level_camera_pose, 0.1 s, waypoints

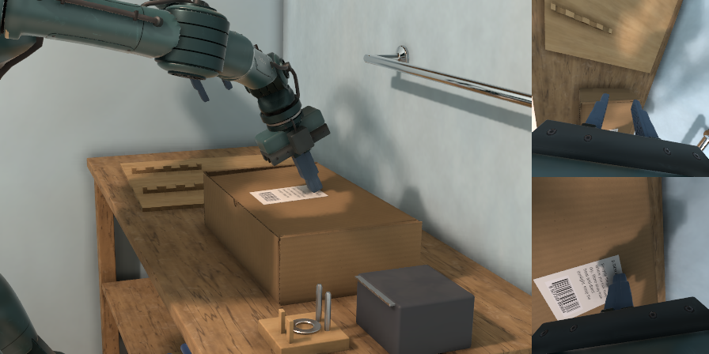R 83 376 1378, 40 90 16, 84 -43 32, 0. L -95 249 1593, 41 90 13, 86 -43 28, 40. Base. Camera 493, 0 26 97, 100 0 0
R521594594540590516584457532000 L476562648541590513586457528040 B500500500

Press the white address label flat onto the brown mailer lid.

R518590593540591516584457533000 L477562648541590513586457528040
